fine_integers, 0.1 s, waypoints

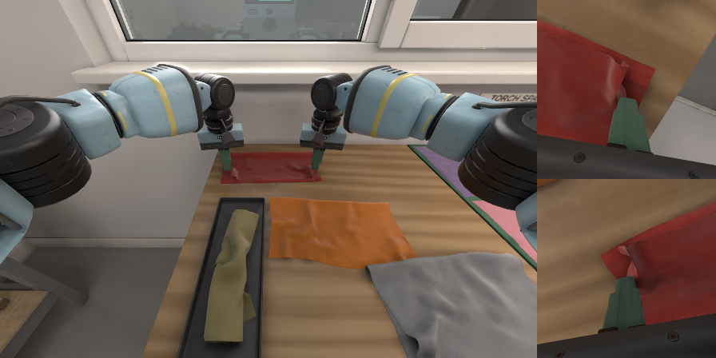R 686 -141 809, 1 1 -100, 15 99 1, 0. L 685 123 809, -1 1 -100, -17 98 1, 0. Base. Head 0 42. Camera 247 0 1149, 74 0 -67, 0 -100 0
68634,-14142,80850,2396,31256,136,0,68495,12297,80895,2715,-31250,-126,0,0,0,0,-16,7332

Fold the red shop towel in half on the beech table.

68861,-13865,79737,2386,31223,140,42,68583,12038,79783,2710,-31266,-113,5,-25,-14,4,12,7373
